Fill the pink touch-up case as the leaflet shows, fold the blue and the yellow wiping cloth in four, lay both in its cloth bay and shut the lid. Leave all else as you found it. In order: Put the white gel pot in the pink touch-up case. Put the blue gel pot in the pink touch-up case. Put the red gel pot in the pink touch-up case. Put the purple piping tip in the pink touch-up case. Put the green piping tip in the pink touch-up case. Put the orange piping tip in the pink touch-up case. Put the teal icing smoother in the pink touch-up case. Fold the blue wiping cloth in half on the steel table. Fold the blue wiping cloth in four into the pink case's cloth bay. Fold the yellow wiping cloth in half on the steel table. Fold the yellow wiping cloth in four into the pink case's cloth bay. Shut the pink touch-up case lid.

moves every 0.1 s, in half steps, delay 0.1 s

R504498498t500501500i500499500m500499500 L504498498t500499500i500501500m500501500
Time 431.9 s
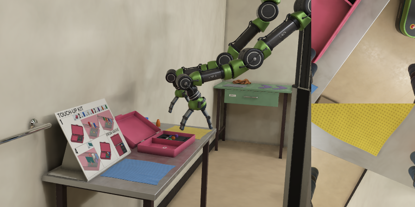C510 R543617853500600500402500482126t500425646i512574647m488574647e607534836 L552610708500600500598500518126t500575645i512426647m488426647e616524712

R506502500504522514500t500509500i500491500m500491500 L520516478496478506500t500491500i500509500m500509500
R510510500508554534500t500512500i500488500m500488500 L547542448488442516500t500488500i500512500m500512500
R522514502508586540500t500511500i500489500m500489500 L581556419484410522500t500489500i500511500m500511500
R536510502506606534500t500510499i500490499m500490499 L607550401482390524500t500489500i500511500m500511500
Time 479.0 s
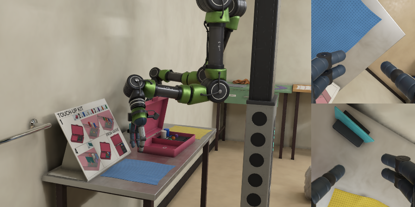C510 R484614806466591525471464589051t500465645i512534647m488534647e570549761 L485606605500600501534500406050t500534645i512467647m488467647e563554643

R404536380534378499500
R416536376534378499500
R426534377536380498500
R433528382539380496500
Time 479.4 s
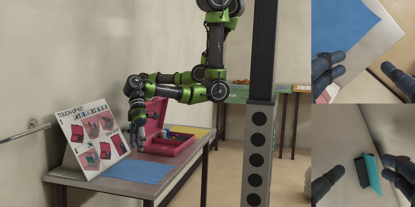C510 R469620788453587516425452545051t500465645i512534647m488534647e562547757 L485606604500600501534500406050t500534645i512467647m488467647e563554643

R435520389545382494500
R437510396549384492500
R437502405553390492500
R437492412553394492500
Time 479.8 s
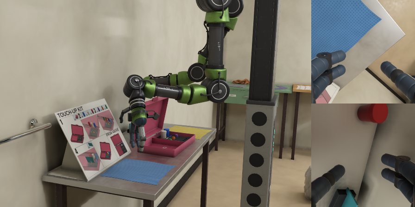C510 R459622771449586507415451481051t500465645i512534647m488534647e555545751 L485606604500600501534501406050t500534645i512467647m488467647e563554643

R438482418553402492500
R441476426552412493500
R457478446538436494500
hold
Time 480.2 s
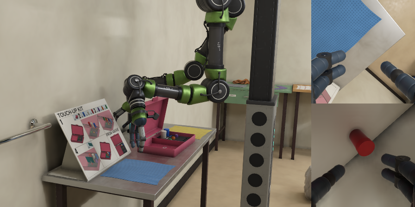C510 R449620759450586505435466432051t500465645i512534647m488534647e549542745 L485606604500600501534501406050t500534645i512467647m488467647e563554643

hold
hold
hold
hold
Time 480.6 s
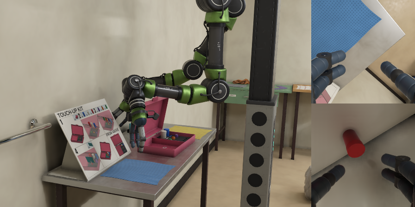C510 R448619758450587505439470426051t500465645i512534647m488534647e549541744 L485606604500600501534501406050t500534645i512467647m488467647e563554643

R503520501
R502540499
R502556499
R502558499501500502500
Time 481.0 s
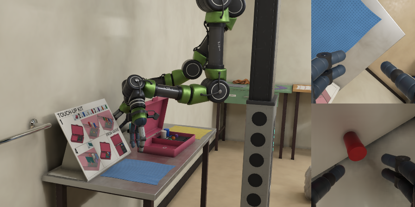C510 R448624758450587505439470426051t500465645i512534647m488534647e546540744 L485606604500600501534501406050t500534645i512467647m488467647e563554643

R503552501
R503542501
hold
R503512501
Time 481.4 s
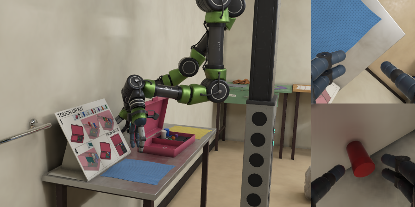C510 R448631758450586506440470426051t500465645i512534647m488534647e542537743 L485606604500600501534501406050t500534645i512467647m488467647e563554643

hold
hold
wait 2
Rt500505500i500495500m500495500
hold
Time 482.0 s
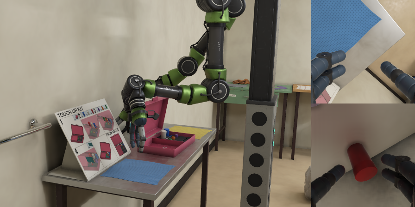C510 R448632758450586506440470426051t500465645i512534647m488534647e542537743 L485606604500600501534501406050t500534645i512467647m488467647e563554643

Rt500505500i500495500m500495500
Rt500505500i500494500m500495500
Rt500505500i500494500m500495500
Rt500505500i500494500m500495500
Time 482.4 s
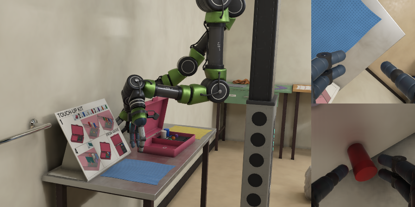C510 R448632758450586506440470426038t500472645i512527647m488527647e542537743 L485606604500600501534501406050t500534645i512467647m488467647e563554643

Rt500505500i500494500m500495500
Rt500505500i500494500m500495500
Rt500505500i500494500m500494500
Rt500501500i500499500m500499500
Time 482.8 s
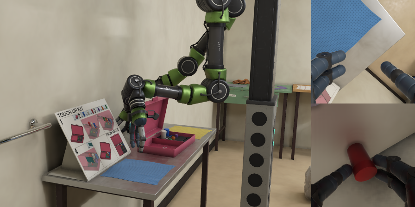C510 R448632758450586506440470426027t500477646i512521647m488522647e542537743 L485606604500600501534501406050t500534645i512467647m488467647e563554643

Rt500505498i500496498m500496498
Rt500510496i500492497m500492497
Rt500514495i500489496m500489496
Rt500513496m500490497
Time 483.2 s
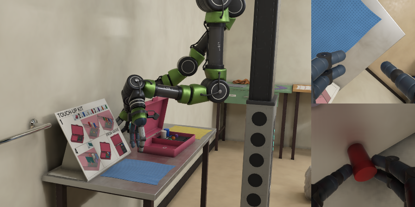C510 R448632758450586506440470426025t500478645i512520647m488521646e542537743 L485606604500600501534501406050t500534645i512467647m488467647e563554643

hold
hold
R502480499
R502452499
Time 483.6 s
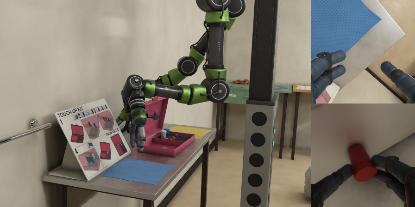C510 R448632758450586506440470426025t500479645i512520646m488521646e542537743 L485606604500600501534501406050t500534645i512467647m488467647e563554643

R498422492500498504500
R489402481504494514500
R483392466505490525500
R479388457506488531500
